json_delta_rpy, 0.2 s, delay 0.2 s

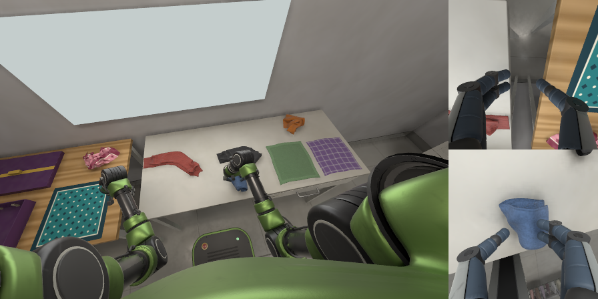R 421 -141 866, -1 -22 -97, -7 -97 22, 45, tips 0 -32 145, 12 30 146, -12 31 146. L 440 455 882, 0 0 -100, 3 100 0, 42, tips 0 30 145, 12 -29 147, -12 -29 147. Base. Head -11 57. Camera 102 -12 1701, 53 -10 -84, -19 -98 0

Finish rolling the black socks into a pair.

{"right": {"position": {"x": -0.5, "y": -5.2, "z": 6.3}, "rotation": {"roll": 3.9, "pitch": -0.1, "yaw": 0.0}}, "left": {"grip": 0.34}}
